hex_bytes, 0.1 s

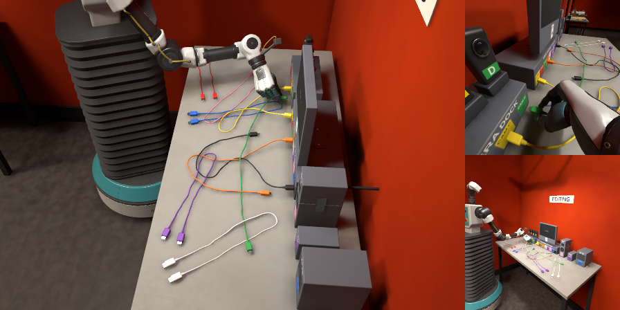R 180 1052 1280, 55 83 -4, -7 0 -100, 4, tips 15 33 124, 16 59 125, 7 45 63, -10 43 56, -22 42 51. Base. Camera 1089, 0 73 68, 100 0 0

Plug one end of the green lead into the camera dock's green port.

81F7FB80C800800800FFF800800800800800800800800800800800800800800800800800800
